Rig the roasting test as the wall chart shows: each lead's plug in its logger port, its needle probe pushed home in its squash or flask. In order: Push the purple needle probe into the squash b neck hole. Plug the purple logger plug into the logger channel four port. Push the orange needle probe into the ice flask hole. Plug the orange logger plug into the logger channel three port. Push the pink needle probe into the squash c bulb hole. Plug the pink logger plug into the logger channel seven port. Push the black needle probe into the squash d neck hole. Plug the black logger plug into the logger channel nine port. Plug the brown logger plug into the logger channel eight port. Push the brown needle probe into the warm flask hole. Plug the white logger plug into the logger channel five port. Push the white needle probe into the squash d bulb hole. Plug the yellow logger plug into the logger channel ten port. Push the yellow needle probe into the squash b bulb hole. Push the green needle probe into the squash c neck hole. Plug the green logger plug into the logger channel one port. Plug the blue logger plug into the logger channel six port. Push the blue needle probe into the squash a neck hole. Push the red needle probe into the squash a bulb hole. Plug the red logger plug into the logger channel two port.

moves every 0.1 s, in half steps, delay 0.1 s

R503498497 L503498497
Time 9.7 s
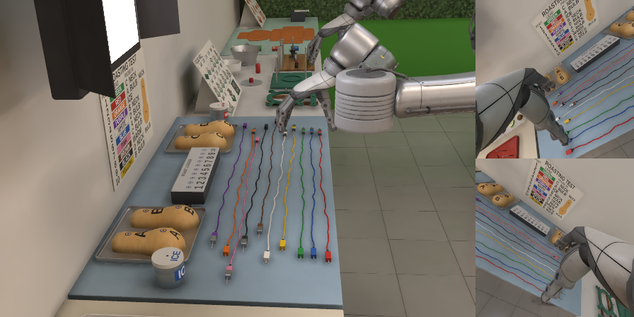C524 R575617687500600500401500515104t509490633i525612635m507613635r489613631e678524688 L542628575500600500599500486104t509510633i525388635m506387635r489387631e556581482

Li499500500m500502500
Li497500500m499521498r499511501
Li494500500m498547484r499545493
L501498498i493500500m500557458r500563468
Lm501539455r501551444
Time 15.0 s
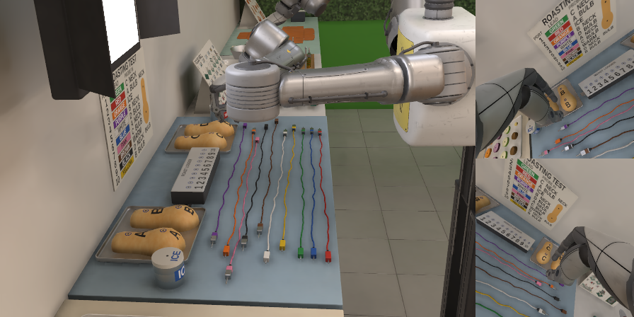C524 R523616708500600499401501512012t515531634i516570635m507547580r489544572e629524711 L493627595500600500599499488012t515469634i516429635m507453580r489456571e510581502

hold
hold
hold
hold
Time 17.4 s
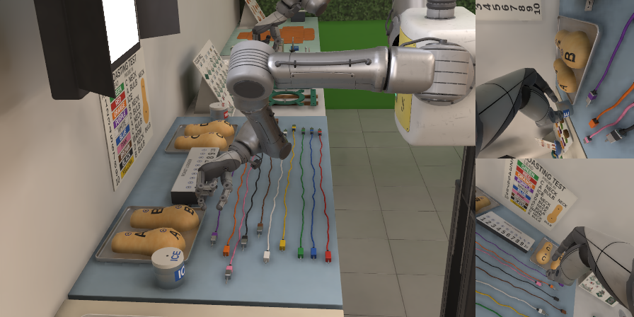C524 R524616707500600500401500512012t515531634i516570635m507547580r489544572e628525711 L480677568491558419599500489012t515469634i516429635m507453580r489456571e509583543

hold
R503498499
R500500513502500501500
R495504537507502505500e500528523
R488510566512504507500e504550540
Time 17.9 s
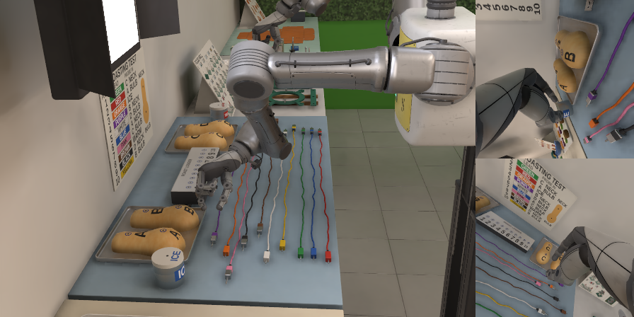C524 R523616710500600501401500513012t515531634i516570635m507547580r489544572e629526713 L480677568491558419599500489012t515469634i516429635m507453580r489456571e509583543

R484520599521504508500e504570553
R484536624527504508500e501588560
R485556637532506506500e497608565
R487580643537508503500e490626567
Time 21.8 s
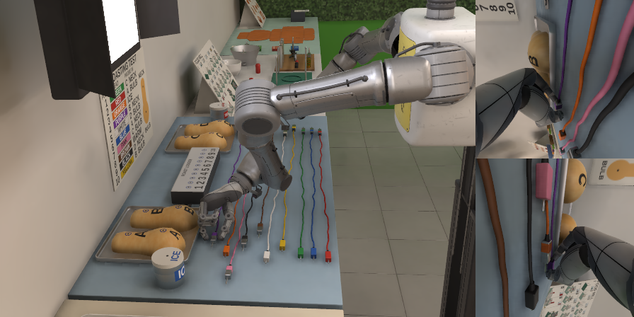C524 R506699768484557581402500480012t515531634i516570635m507547580r489544572e608617731 L479699568490557419599500488012t515469634i516429635m507453580r489456571e511604544

R504500495500536500500
R500502496501528498500
R499500497501518498500
R499498497500510500500
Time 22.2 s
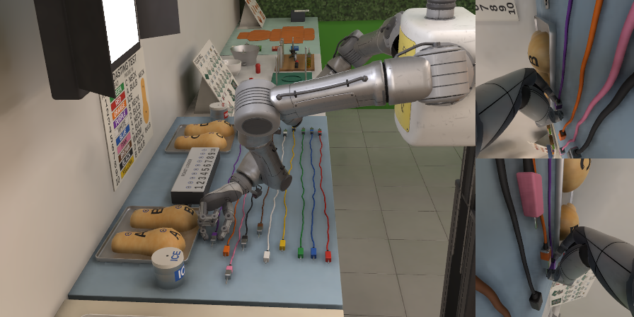C524 R507700768502557582400500502012t515531634i516570635m507547580r489544572e603620729 L479700568490557419599500488012t515469634i516429635m507453580r489456571e511604544

hold
hold
Rt500502500i500499500 Lt500498500i500501500
Rt501505500i500496500 Lt501495500i500504500
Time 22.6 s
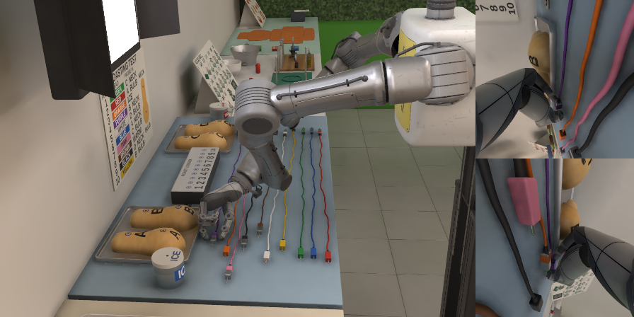C524 R506700768504557582400500505011t515531634i516570635m507547580r489544572e603620729 L479699568490557419599500488012t515469634i516430635m507453580r489456571e511604544

Rt501505500 Lt501495500i500504500
Rt501505500i501496500 Lt501495500i501505500
Rt501505500i501496500 Lt501496500i501505500
Rt501505500i501496500 Lt501496500i501505500
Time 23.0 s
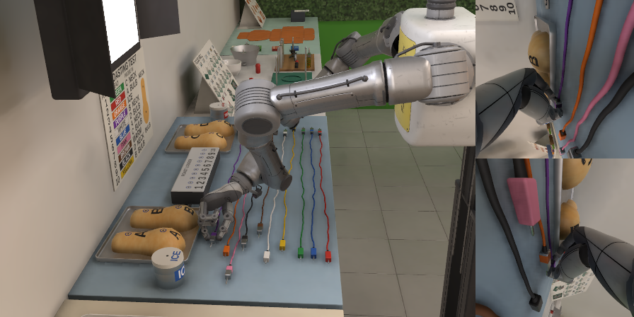C524 R506700768504557582400500505005t516536634i517566635m507547580r489544572e603620729 L479699568490557419599500488004t516463634i517434635m507453580r489456571e511604544

Rt501504500i501495500 Lt500497499i500503499
Rt500504498i500495498r500500499 Lt501489496i501511496m500500497r500500498
Rt501513495i502487495m500500497r500500497 Lt502481492i503519492r500500497
Rt502519492i503481492 Lt501485495i502514495m500500496r500500497
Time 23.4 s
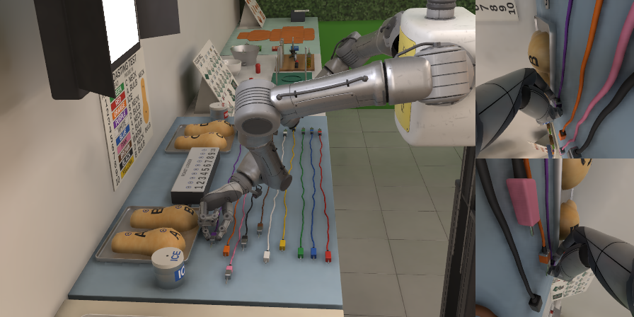C524 R506700768504557582400500505002t516538634i517564635m507547580r489544571e603620729 L479700568490557419599500488001t517462634i517436635m507453579r489456570e511604544

R503496497t502517494i503485495m500500496r500500497 L503496499t500492497i501508497m500500497r500500497
R502484490t502519493i503483493m500500497r500500497 L502486505t500492497m500500497r500500497
R500468483t501516495i502485495m500500497r500500497 L504470512502500501500t500492497m500500497r500500497
R498448471t501509497i501492497m500500497r500500497e497466509 L506450519t500491498m500500497r500500497
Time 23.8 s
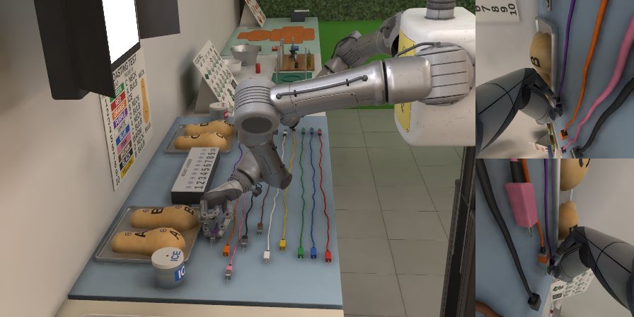C524 R506697767504557582400500505001t517539634i517563635m507548575r489544566e603618730 L480697569490558419599500488002t517462633i517437635m507452574r489456565e511602544

R496438458496500500500t500509497m500500497r500501497 L506436524506500500500t500491498m500500497r500499497
R495440438485502501500t501510497i502490497m500500497r500501497 L504430523517498500500t501490497i502509497m500500497r500499497
R491450420471502502500t501513496i502488496m500500497r500501497 L502430518527494502500t501490497m500500497e488444470
R489456408465502502500t501515495i502485495m500500497 L500434511533492502500t501487496i502512496m500500497r500499498
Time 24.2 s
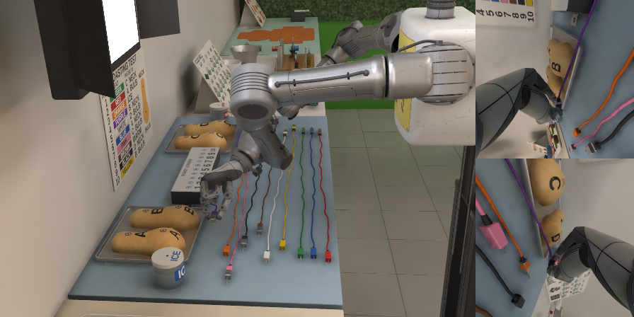C524 R505687757504563577400499505001t517538634i518564635m507548572r489545563e604611732 L480685574490564424599502489001t517462634i517436635m507452571r489455562e510595543

R488460406463502501500t501517494i502483494m500500497r500501498 L499436508535494503500t501486495i502514495m500499497
R487462403463502503500t502519493i503481493m500501498 L497440507535494503500t501483494i502516494r500498499
R489464404461502502500t502521492i504479492r500501499e489476502 L495444507536494501500t502481493i503518493
R488464406461502502500t502521492e487476501 L491450507536494501500t501480493i503521492
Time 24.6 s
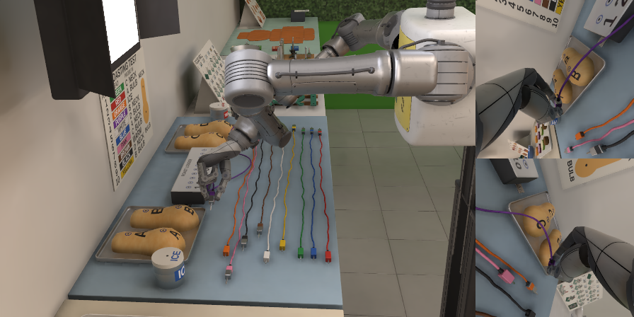C524 R502680734502583555400498507001t517539634i518563635m507549568r489546560e603603733 L479672578492583445600506495001t517461634i517437635m507451568r489453560e507582528

R488462406461502502500t502521492m500500499e485480501 L485456507536494501500t501482494i503518493
R488464406461502502500t502522492i502480491 L476462506535494503500t500489496i502512496e503484452
R488464406463502503500t502522492 L470468506535494503500t500491497i501509497
R488464406463502503500t502522492 L463474508536494501500t500492497i501508497
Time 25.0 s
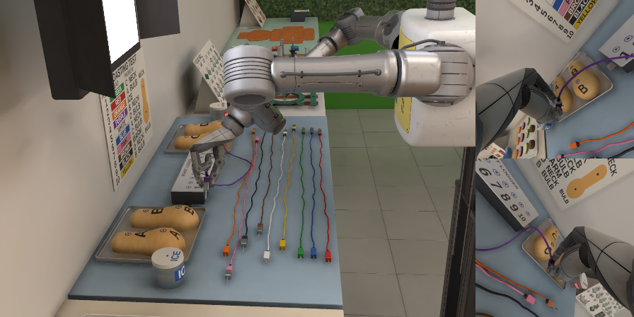C524 R499674716501594533400498508001t517539634i518563635m507549567r489546560e602600734 L476665580493593465600507500002t517462634i517437635m507451568r489453560e507578519

R490468407461500502500t502518493i502483493 L459484506536494501500t501489497i502511497
R487468408461500502500t502520492i502481492 L454488504537494503500t500487496i502513496
R485468409463502503500t502521492i503480492 L449492505537494503500t501484495i503515495e507524458
R477470408463502503500t502518493i503483493e484512496 L445496505537494503500t501482494i503517493e508524462
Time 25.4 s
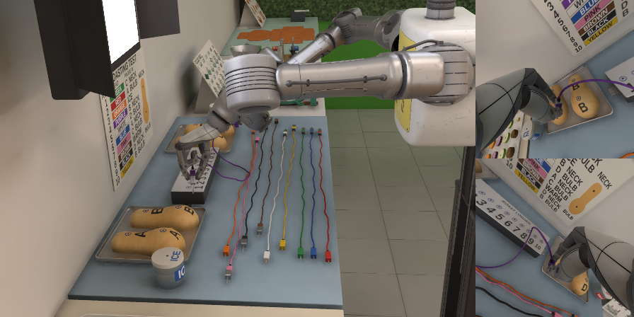C524 R496667696499600506400498510001t517539634i517563635m507549567r489546560e599600733 L466662583494599490600507506002t517462634i517437635m507451567r489453560e508580508

R468476409460500504500t502520492i503481492e464522487 L443500504537494503500t501480493i503520492e506530466
R456482411463502503500t502518493i503483493e454532481 L442500506537494503500t501480492i503521491
R445490413463502503500t502520492i503481492 L443504504537494503500t502479492
R433494417464502504500t502518494i503483494 L442502506537494503500t502479492
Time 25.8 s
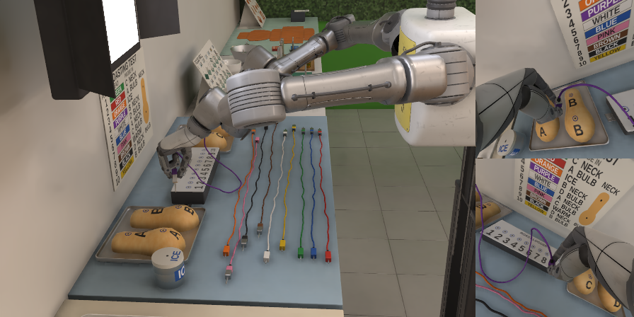C524 R488663676497598479401499511001t517539634i517563635m507549567r489546560e593604731 L454662586493599516599505512001t517461634i517437635m507451567r489453560e510585501

R427500421466500505500t502520493i504480493 L443504504537494503500t502480492
R424500425468500505500t502521492i504479492 L442504506539494504500t502480492
R425502427469502503500t502521492i503479491 L443506504537494503500t501480492e507550494
R430514431471502504500t502521492 L445516505535494503500t501480492
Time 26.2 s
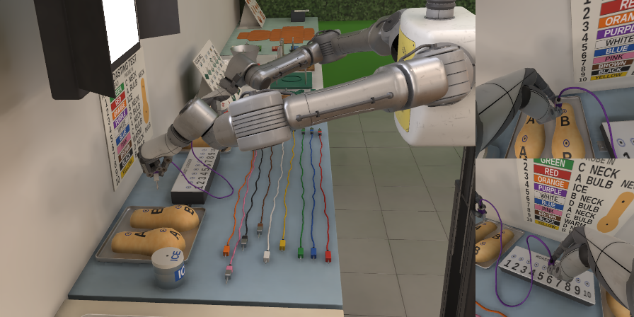C524 R469663657495588453401500512000t517539634i519563635m507549567r489546560e576616721 L439662590490590543598502518001t517461634i517437635m507451567r489453560e512596496

R439524441475502504500t502521492 L450526507533494504500t501480492
R465534463486502503500t502521492 L468536505520496503500t501480492
R489534483t502521492 L487534501t501480492
R501522496t502521492 L500520500t501480492
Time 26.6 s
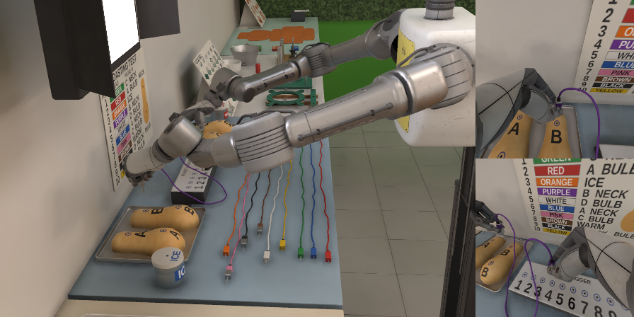C524 R460668648493582443401501512001t517539634i518563635m507549567r489546560e570623714 L431668591488582556598500521001t517461633i517437635m507451567r489453560e513605497

Rt502514495i502486495r500501500 Lt501483494i503517493
Rt501508497i501491497 L504500500502500501500t500490497i502510496
Lt499492498i501508497
Rt501509497 Lt499492498
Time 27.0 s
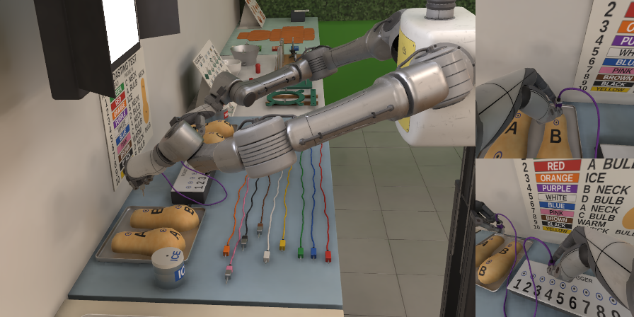C524 R460670648493582443401500513002t517538634i517563635m507549567r489547560e570625713 L432669592488582556598500521002t517462634i517437635m507451568r489453560e513608497

Ri501492497 Lt499491497
Lt500491497
Lt500491497
Lt500491497
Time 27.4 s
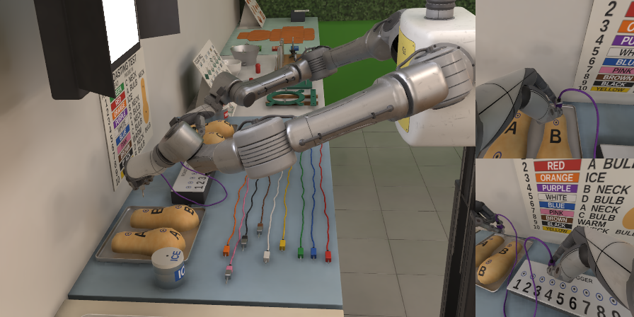C524 R460670648492582443401500513002t517538634i517564635m507549567r489547560e570626713 L432669592488582556598500521002t516462634i517437635m507451568r489453560e514608497

R503506499499500502500 L503504499t499491497
R504518500499500504500 L503512497502500501500t499491497
R507530498499500508500 L503526497506500500500t499491497
R507540498500500511500 L504538495509500499500t499491497e509536505
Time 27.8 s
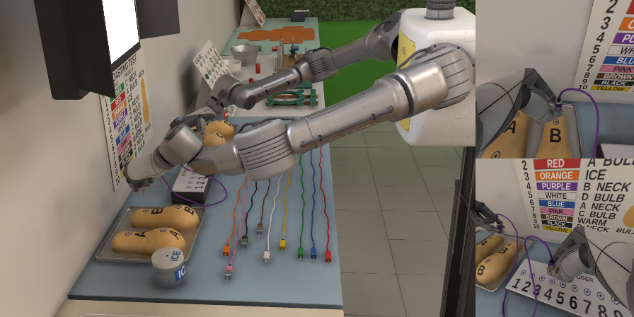C524 R461673648491581443401498513002t517538634i517564635m507549567r489547560e571627713 L432671592488581557598500521002t516462634i517437635m507451568r489453560e514609498

R510538497498500510500t501511497i501490497 L503538497t500490497i502509497e507532511
R514526497t501511497 L503530497504500500500t499491498e505524510
R516514497t501509497i501491497 L503516499t499491498e503518510
Lt500491497i501508497
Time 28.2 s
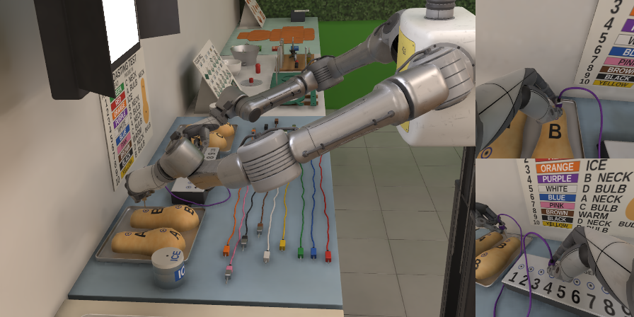C524 R463680648487580442401493513001t517539634i517564635m507549567r489547560e576635711 L432679592489579560598498521002t516462634i518437635m507451568r489453560e516616498

Lt500491497
Lt500491497
Lt500491498
Lt500491498
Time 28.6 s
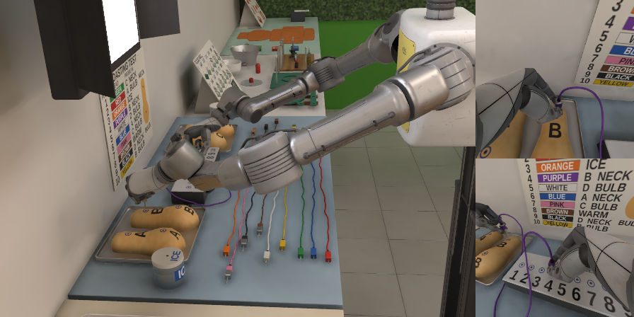C524 R463680648487580442401493513002t517538634i517564635m507549567r489547560e576635711 L432679591489579560598498521002t517462634i518436635m507451568r489453560e516616498

Lt500491497
R503500499504500501500 L503500499t500491497
R501502498 L503504497498500499500t500491497
R501508498504500501500 L503508497t500491497
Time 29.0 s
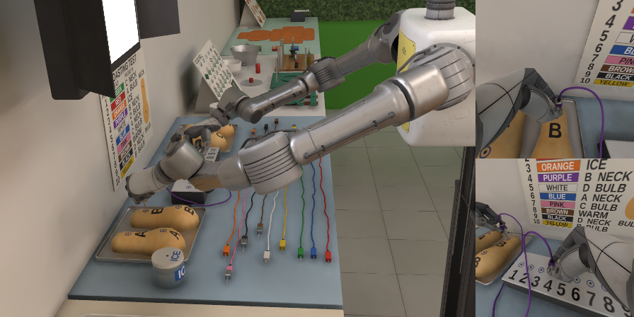C524 R463681648486581443401492513002t517538634i517564635m507549567r489547560e576635711 L432680591489579560598498521002t517462634i518436635m507451568r489453560e516616498

R501512498 L503512499t500491497
L503516499t500491497
Rt501510497i502490497 L503514499t500492498
Rt501513497i502488496 L501508498t500492498
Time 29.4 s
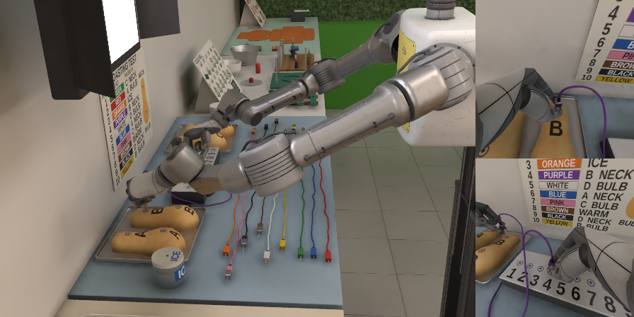C524 R463682648486582444401492513002t517538634i517564635m507549567r489547560e576636710 L432683591489579560598498521002t517462634i518436635m507451568r489453560e516618499

Rt501515496i502485495 Lt500490497i501510497
Rt502517494i503483494 L503504499t500487496i501512496
Rt502519493i504481493 Lt500485495i502514495
Rt503525490i505475489m500500501r500499500 Lt501480492i504519492m500500501
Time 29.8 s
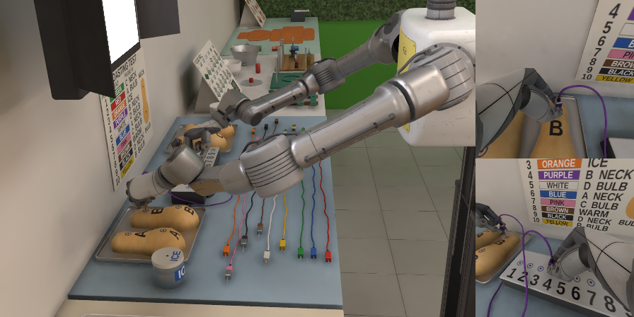C524 R463683648486582444401492513001t517539634i518564635m507549567r489547560e576636710 L432683591489579560598498521002t517462634i517437635m507451568r489453560e516619499

Rt505537481i507462479 Lt501477491i504522491
Rt505539479i508461477 Lt500482493i502518493
R503506499t505540478i509460476 L501502498t501483494m500500499
R503510499t505539478 L501508498t500482493
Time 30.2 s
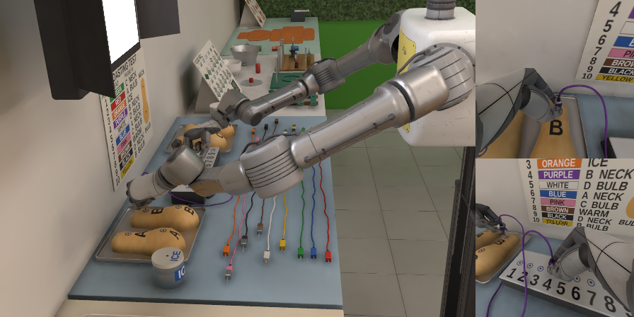C524 R463683648486582444401492513000t517541633i517564635m507549568r489546560e576636710 L432684591489579560598498521001t517461634i517437635m507451568r489453560e517619500

R503514497t505539479 L503512499t500482493
R501516496t505538479 L503512499t500482493
R501518498t505538479 L503516499t501478491i504523491
R500520500t505538479e493502495 L501520498t502474489i505527488
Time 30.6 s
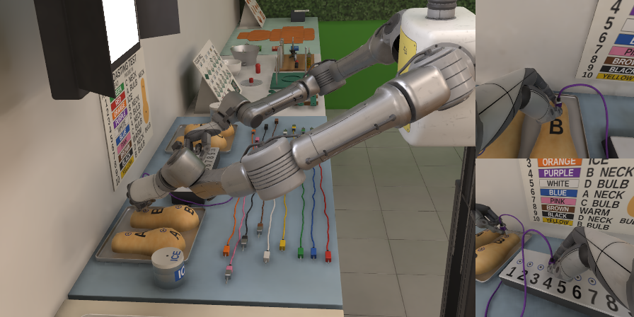C524 R463684648486582444401491512000t517541633i517564635m507549568r489546560e576637710 L432685591489579560598499521001t517461633i517437635m507451567r489453560e517621500

R500520500t505537479i509458475m500500499 L501522498t502470486i506530485
R501512498t504537479 L500520500t503466483i507534482
Rt505538479i509459476 Lt504463480i507537479
Rt505538480 Lt504461479i508538477
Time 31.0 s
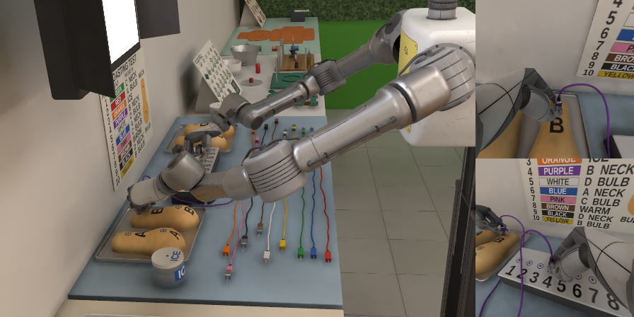C524 R463685648485582444401491513000t517541633i517564635m507549567r489546560e576637710 L432687591489579560598499520000t517460633i518437635m507451567r489453560e517623501

R500506500t505537480 L501506498t504462479
R500502500t504537480 L501502498t504462479
R501502498t504538480 L501500498t504462479
Rt504538480 Lt504462479
Rt504538479 Lt504462479
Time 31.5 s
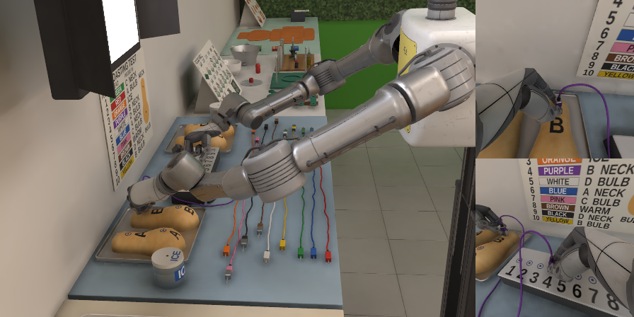C524 R463685648486582444401491512000t517541633i517564635m507549567r489546560e576637710 L432687591489579560598498521000t517460633i517437635m507451567r489453560e517622501

Rt504538479 Lt504462479
Rt503530486i507467484 Lt503470486i506530485
Rt501511496i502488496 Lt501489496i502511496
R501500498t500499500i500501500 L503500499t500501500i500499500
L503498499
R503498499i500501500
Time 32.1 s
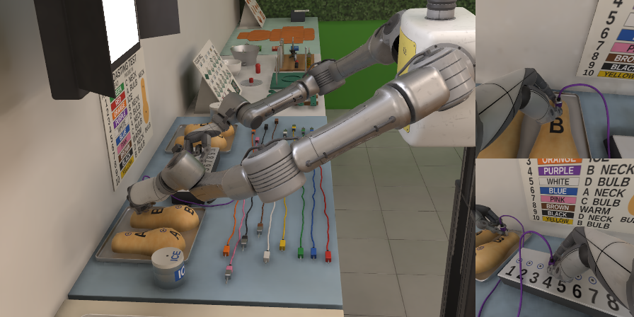C524 R463685648486582444401492512002t517539634i517565635m507549567r489546560e576637710 L432687591489579560598498521003t517462633i517435635m507451567r489453560e517622500

R503496499t500500499 L501496498t500500499i500500499
R502492501t500498500i500502500 L503492497t500502500i500498500
R502480505t499493500i500506500m500499503r500499503 L505482493t499506500i499494500m500501503r500501503e494484498
R505464510t498492501i499506500m500499504r500498506 L505470487t499507501i499494501m500501504r500503506e493474489
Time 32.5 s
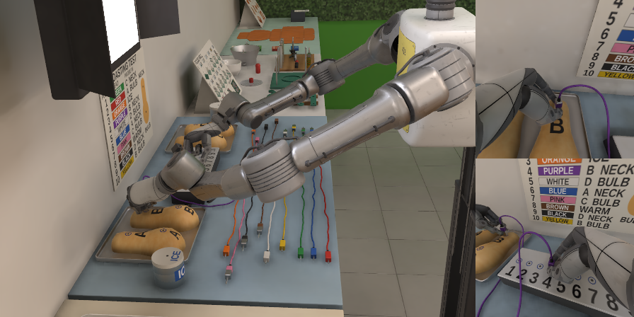C524 R463684648486582444401492513007t516535633i517569635m507548568r489546561e576636711 L432686591489579560598498521007t516465633i517432635m507452568r489453561e517621499

R508444520t499495501i499503500m500499508r500497507 L507450477t499504501m500501508r500503507e495462474
R515430529i500499500m500498506r500499506 L509438469498500499500i500499500m499500505r500502507e494450466
R530430539509500499500i500498500m499500507r500500505 L518436464492502499500i500501500e492436465
R546442547518500496500m499501505 L530446466482504497500m500500502r500500503
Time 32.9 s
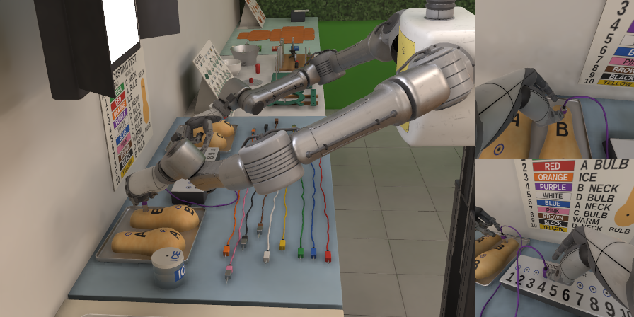C524 R465673653486582445401491513012t515530634i516571635m507546575r489543569e577630715 L433676586489580559598498521013t515469634i517428635m507453575r489457569e516614494

R563458555527502495500 L538462473473504498500m500500502
R576472560533502493500 L540482479467506498500m500500502
R581480562537500492500m500500501 L542494479465506497500m500500502
R582482560537500492500 L543498482465506497500m500500502
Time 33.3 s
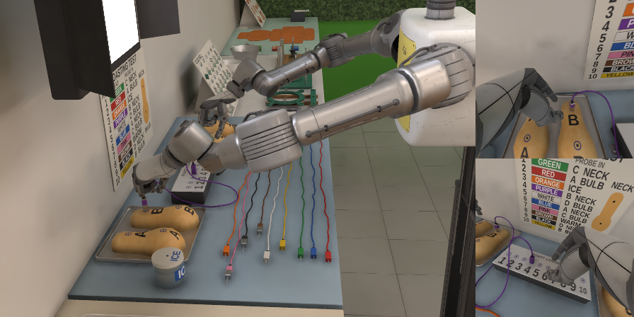C524 R478665666488592463401492513012t515530634i516571636m507547579r489544571e586618725 L441670580491590543598502518012t515469634i517429635m507453577r489457571e515601489

R582482560539500493500 L543498482465506497500m500500502e486454520
R582482560537500492500 L543498482465506497500m500500502
R579484562538502491500e539438521 L544498480463506497500m500500502
R574486566540502491500e535440515 L544498480463506497500
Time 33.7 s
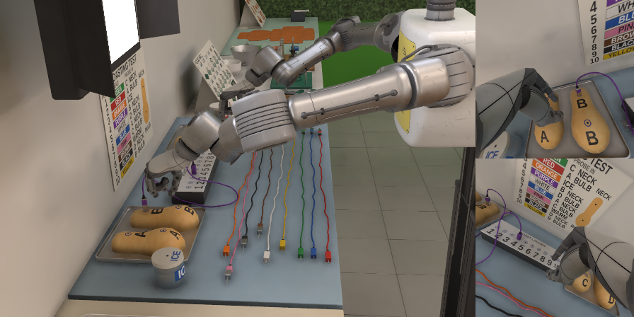C524 R495662680492599489401493512012t515530634i516571636m507547580r489544571e598606732 L449670575492598520599505513012t515469634i517429635m507453579r489457571e513592491

R561490570540500491500e530450511 L541498481463506497500
R549494576537500492500e527460508 L543502482465506497500
R537498584537502492500e521466506 L542504484465506497500
R527500589539502493500 L541506481463506497500
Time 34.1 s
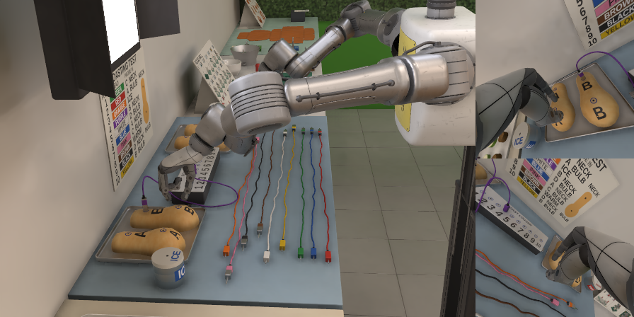C524 R507660697497599516401495511012t515530634i516571636m507547580r489544571e606594735 L458670570494600495599507508012t515469634i517429635m507453580r489457571e511585496

R514504593539502493500 L543510482463506497500
R507504596539502493500 L543510482465506497500
R506506598537502492500 L543514482465506497500
R507510596539502493500 L542518484465506497500e490500550
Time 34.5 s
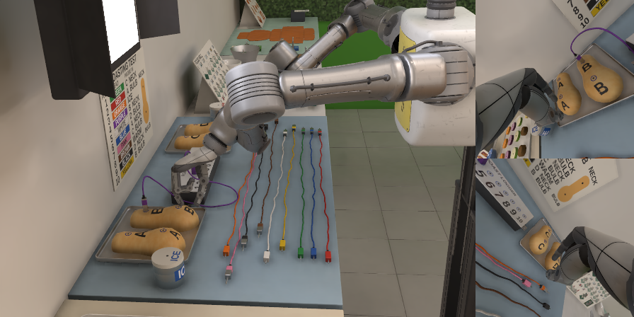C524 R510661718503591542401497512012t515530634i516571636m507547580r489544571e609590736 L467672566494595470600507502012t515469634i517429635m507453580r489457571e509583502

R504520591538502495500 L543522482463506497500e489502552
R503532584536502496500 L541524481463506497500e490508554
R503542572531500497500 L540530483465506497500
R504550557527500495500 L540536483465506497500
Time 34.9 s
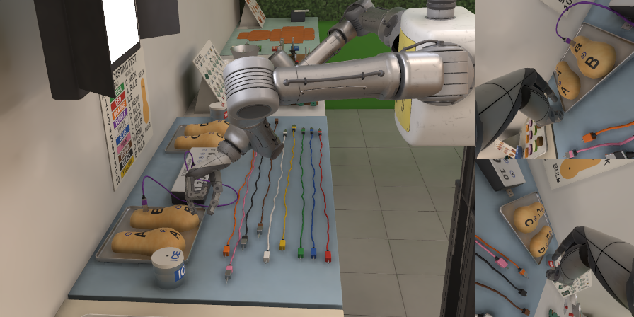C524 R511665739507577564401499513012t515530634i516571636m507547580r489544571e610593735 L475677561493585447600505496012t515469634i517429635m507453580r489457571e508583511

R504558542523500496500 L543540482464506499500
R502564535520500497500 L541538481464506499500
R503570531518500498500e479558488 L541538481467504498500
R503568527517500500500 L537536482469504497500e503538548
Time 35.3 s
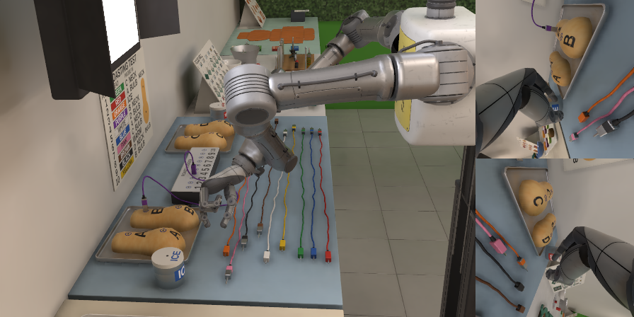C524 R512680750510564576401500513012t515530634i516571636m507547580r489544571e607605734 L484685556491567426599502490012t515469634i517429635m507453580r489457571e507592524

R501554520513500499500 L528528487477504498500e504528542
R501540513509500499500 L518516492485502501500
R502520507506500500500 L510506495
hold
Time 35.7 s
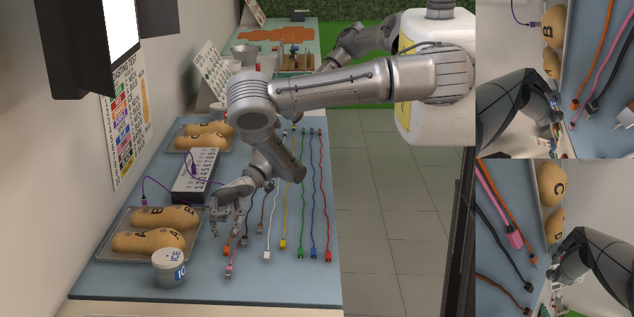C524 R512689754511559580401500513012t515530634i516571636m507547580r489544571e605612732 L488689554490557419599501488012t515469634i517429635m507453580r489457571e508596530

L503500497
hold
hold
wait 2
L500500500
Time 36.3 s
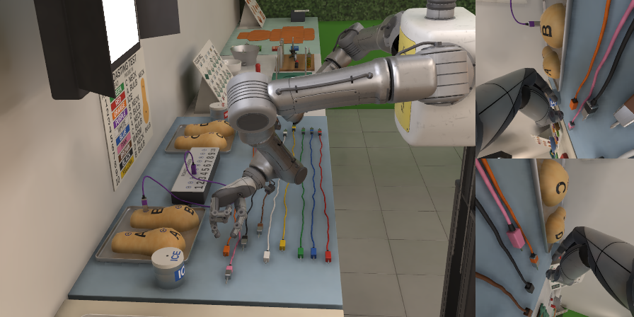C524 R512689754511558581401500513012t515530634i516571636m507547580r489544571e605613732 L488689554490557419599501488012t515469634i517429635m507453580r489457571e508596530

hold
hold
hold
R503510497 L500512496
R503522497 L496526494501500498500
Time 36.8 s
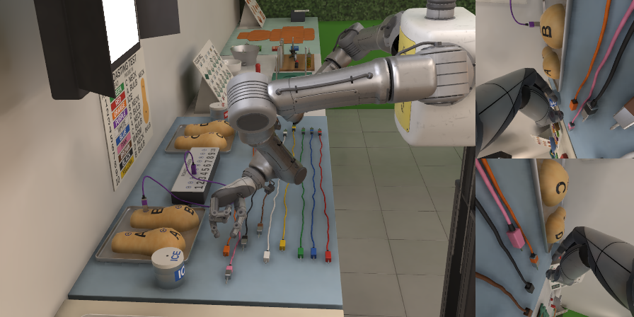C524 R512689754511558581401500513012t515530634i516571636m507547580r489544571e605613732 L488689554490557419599501488012t515469634i517429635m507453580r489457571e508596530

R501534498 L496532494
R500536500 L498530495
R501534498503500499500 L500528496500500500500
R503526497 L501522498
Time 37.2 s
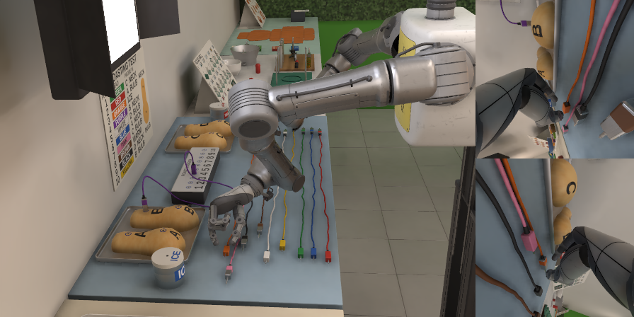C524 R512696754511558581401500513012t515530634i516571636m507547580r489544571e604618730 L487696554491557419599500488012t515469634i517429635m507453580r489457571e509601530

R503514497 L496512499
L492504499
L494502500
L501504498
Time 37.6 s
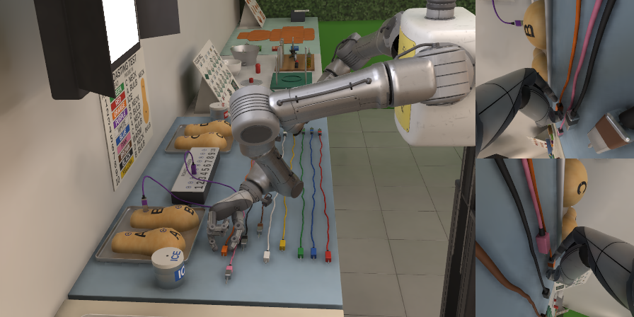C524 R512700754511557581401500513012t515530634i516571636m507547580r489544571e603621729 L486699554491557418599499488012t515469634i517429635m507453580r489457571e509604531

hold
hold
hold
Rt501504500i500496500 Lt501496500i500504500
Rt501506500i500495500 Lt501495500i500505500
